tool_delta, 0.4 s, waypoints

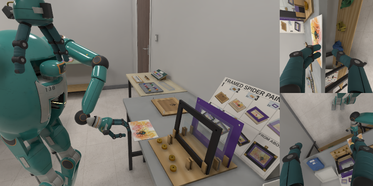R -252 69 409, 0 100 0, 18 0 98, 126, tips 0 -75 146, 12 74 147, -12 74 147. L -82 500 698, 84 50 20, -49 87 -10, 28, tips 0 23 145, 12 -22 146, -12 -22 146. Base. Camera 1264, 0 37 93, 100 1 0

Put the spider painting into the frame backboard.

Ri500500500m500500500 L499494510500501499496t500499500i500501500m500501500
